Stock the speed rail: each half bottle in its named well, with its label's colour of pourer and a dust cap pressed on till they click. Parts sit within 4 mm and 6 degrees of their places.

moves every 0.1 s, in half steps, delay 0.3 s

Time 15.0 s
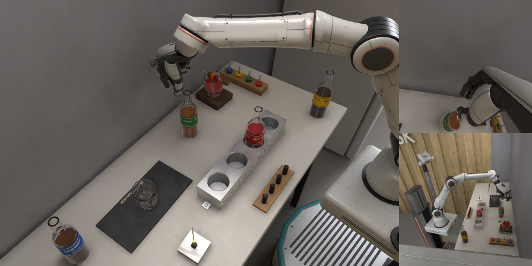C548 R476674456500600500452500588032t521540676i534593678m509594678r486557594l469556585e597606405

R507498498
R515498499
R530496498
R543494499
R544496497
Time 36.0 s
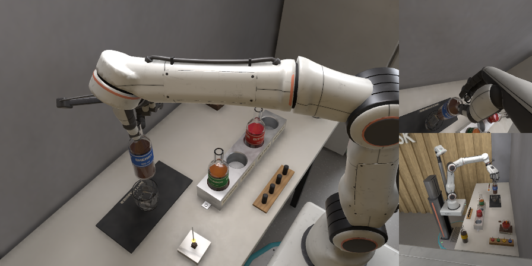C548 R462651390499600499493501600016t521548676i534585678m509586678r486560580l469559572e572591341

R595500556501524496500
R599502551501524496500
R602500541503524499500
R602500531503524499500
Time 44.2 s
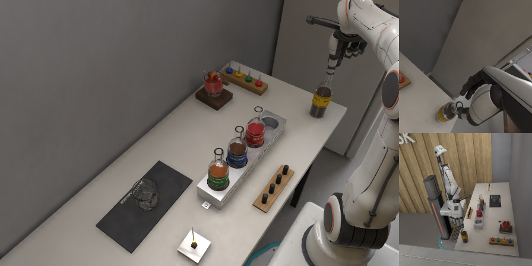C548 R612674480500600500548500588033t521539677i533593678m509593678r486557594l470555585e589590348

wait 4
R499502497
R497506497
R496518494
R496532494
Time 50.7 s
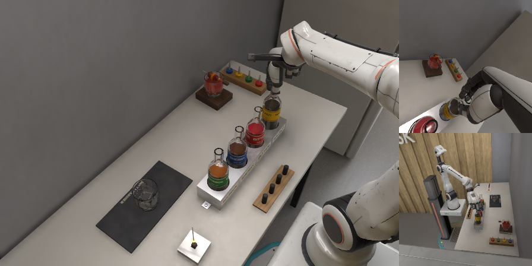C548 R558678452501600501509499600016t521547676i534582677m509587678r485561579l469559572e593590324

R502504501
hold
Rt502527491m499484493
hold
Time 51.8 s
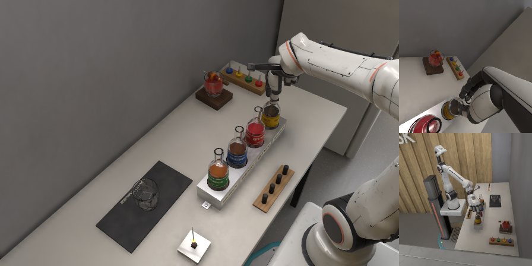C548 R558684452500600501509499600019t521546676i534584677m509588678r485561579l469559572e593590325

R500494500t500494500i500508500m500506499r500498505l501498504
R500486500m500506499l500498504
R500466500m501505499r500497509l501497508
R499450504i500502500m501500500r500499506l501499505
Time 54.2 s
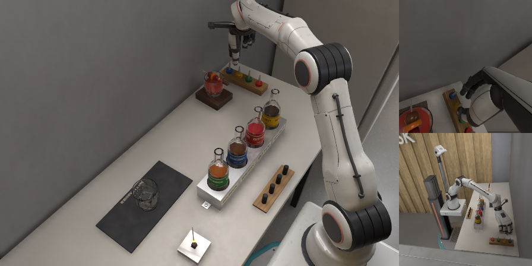C548 R531696529501600498505502600034t521539676i534594678m509595678r486557594l470555584e568615397

R493518512
R499508504
R500500500
hold
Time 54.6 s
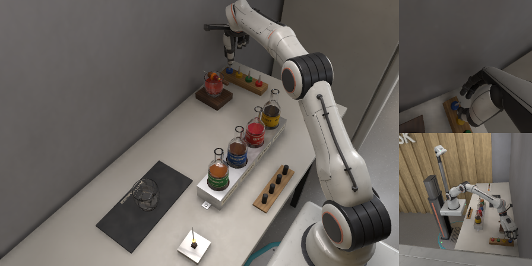C548 R528704538500600499504501600034t521539676i534594678m509595678r486557594l470555584e564628408

hold
hold
hold
hold
R501496496
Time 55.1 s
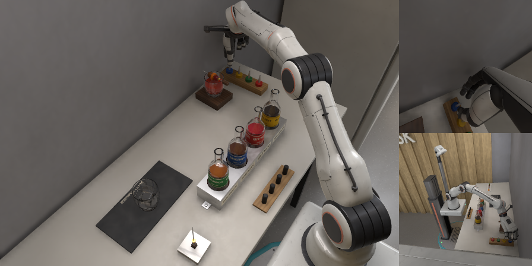C548 R528705539500600500504500600034t521539676i534594678m509595678r486557594l470555584e564629408

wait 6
R499500497
R499508497
R499524496
R499538496
R499542496
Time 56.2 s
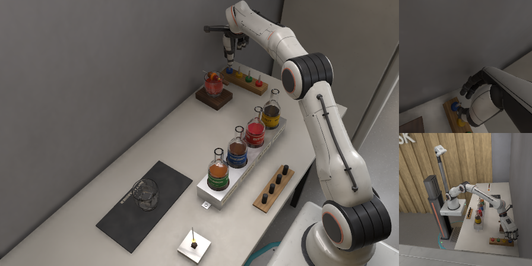C548 R528705538500600500504500600034t521539676i534594678m509595678r486557594l470555584e564629408

R499540496
R501532496
R501522498
R501512498
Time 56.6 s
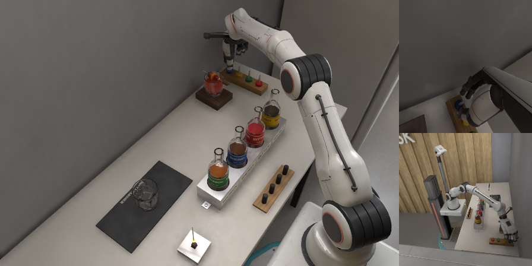C548 R528712538500600500504500600034t521539676i534594678m509595678r486557594l470555584e564630409

R501504498
hold
Ri499501500
hold
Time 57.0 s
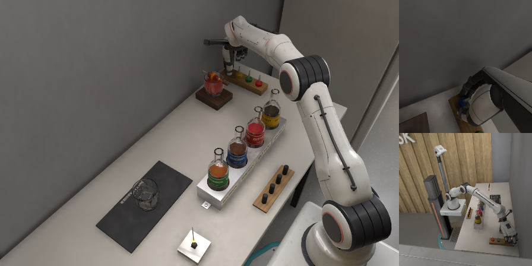C548 R528718538500600500504500600034t521539676i534594678m509595678r486557594l470555584e564631410

hold
R501500498t501504501i500495500m500494500
hold
R501502496t500505500i500494500m500494500
Rt500506500i500494500m500494500
Rt500506500i500494500m500499500
Rt500501499i500494499
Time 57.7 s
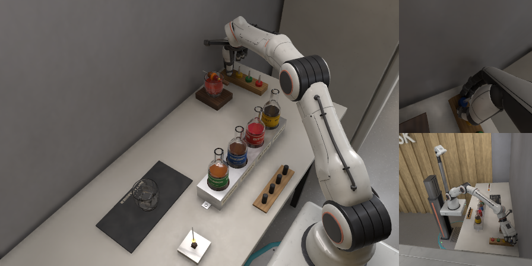C548 R528718538500600500504500600030t521541677i533592678m509591678r486557594l470555584e564631410

Rt501509497i500496498m499495497r500500499
Rt502521493i498491496m499488495r500500496l500501497
Rt503534488i497486495m499483493l501501496
R501500498t504536487i497484495m499483493r500500496
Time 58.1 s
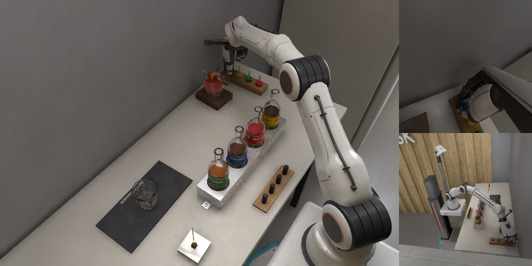C548 R528718538500600500504500600022t521543678i534585679m509588679r486557594l470555584e564631410

R501496498r500500496l501501496
R499486497t504534487i497484494r500500496
R499460497m500482492r500501496l501501497
R499432496t503527491i498487495m500485494r500501496l500501497
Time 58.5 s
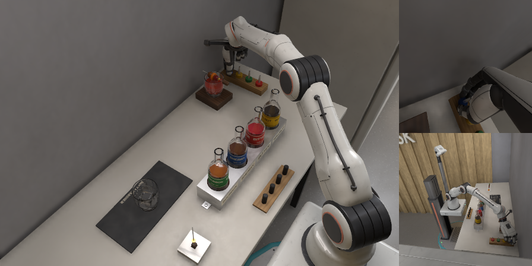C548 R528718538500600500504500600018t521546676i533584678m509587678r486557590l470556581e564631410

R500408487t502525492i498488496m500486495r500501496l500501497
R500398477t502524492i498489496m499487495r500501496l500501497
R501396462t503527491i497488496m499485494r500501497l500501497
R501404445t503531489i497486495m499484493r499502498
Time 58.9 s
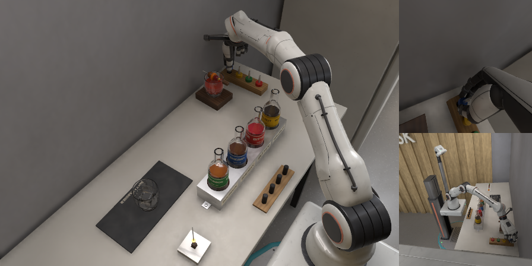C548 R527713538500600500504500600018t521546676i534584678m509587678r486557586l470557577e564629408

R501416428498502499500t503534487i497484494m499482492r499502498
R500426417
R499440408498506499500r500502499
R498448399498508499500
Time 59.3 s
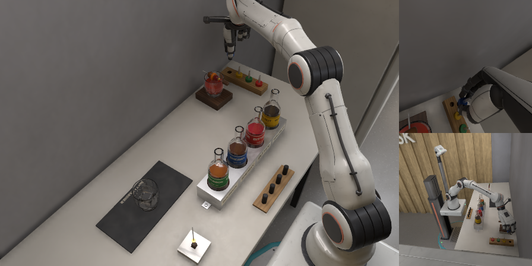C548 R527690530500600501504499600018t521546676i534584678m509587678r486559581l469559573e566618399

R500460394498510499500
R501468392498512499500
R500474389496512499500
R500478389496512499500
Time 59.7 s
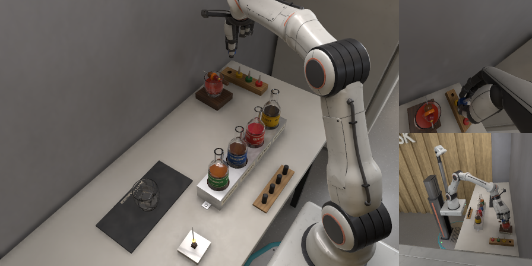C548 R527676511500600501508499600018t521546676i534584678m509587678r486561580l469559572e570603382

R501480387496512499500
R500482389496512499500
R499482391496512499500
R500482389496512499500
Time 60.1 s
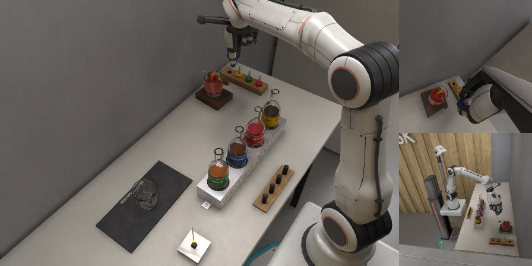C548 R527670487499600502517498598018t521546676i534584678m509587678r486561580l469559572e575594363

R501482387496512499500
R500482389494512498500
R500482389494512500500
R499484391496512501500
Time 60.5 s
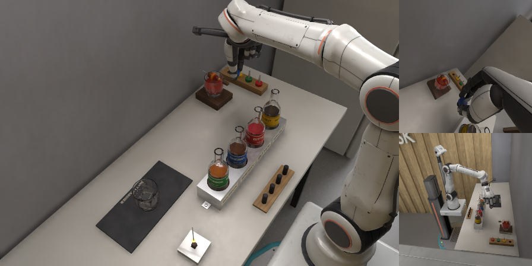C548 R527666463499600502526498596018t521546676i534584678m509587678r486561580l469559572e583590346

R499484391496512499500
R499484391494510498500
R499490397494508498500
R501498411496506499500
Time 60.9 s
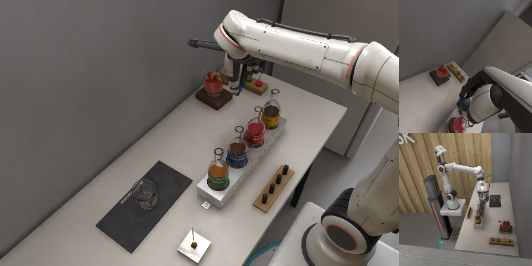C548 R527663442499600502534499594018t521546676i534584678m509587678r486561580l469559572e593589333

R499508432496504499500
R500514453
R500516477
R501510492
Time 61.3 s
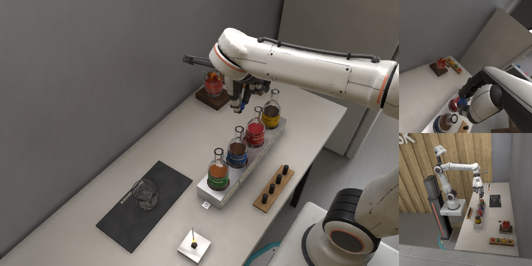C548 R527660420500600502541498591018t521546676i534584678m509587678r486561580l469559572e604591328

hold
hold
R500500500497502501500
hold
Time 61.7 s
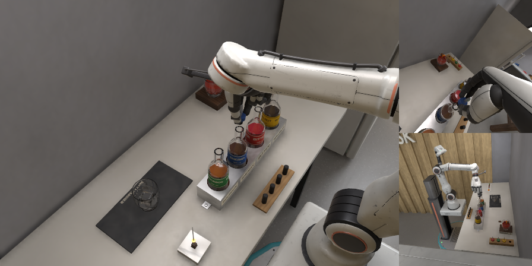C548 R527663411500600501542499591018t521546676i534584678m509587678r486561580l469559572e607592328

hold
hold
hold
R501500503
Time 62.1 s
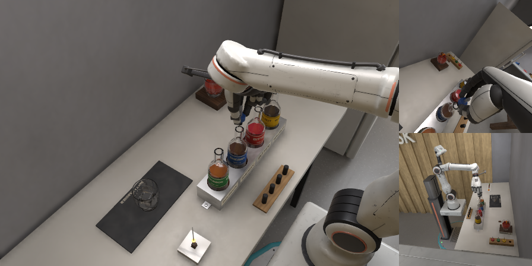C548 R527663411500600500543500590018t521546676i534584678m509587678r486561580l469559572e606591328

R501502503
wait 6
R501504503501500498500
R501510503501500496500
R500522500502500494500t504533488m499481491
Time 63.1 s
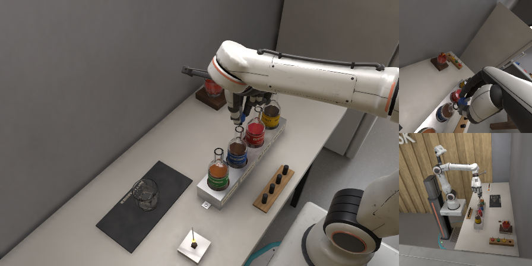C548 R527663411500600500543500590018t521546676i534584678m509587678r486561580l469559572e606591328

R500534500502500494500
R500538500
R502538501
R502536501
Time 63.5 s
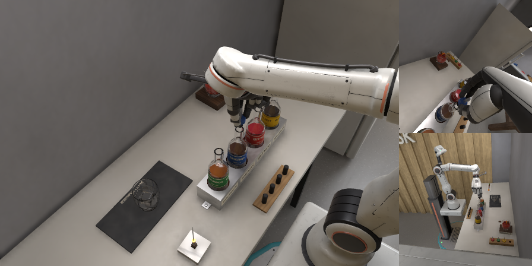C548 R527666411502600501543498590018t521546676i534584678m509587678r486561580l469559572e605591329

R502534501
R502530501
R502538501498500499500t504534487m499483492
R502540501
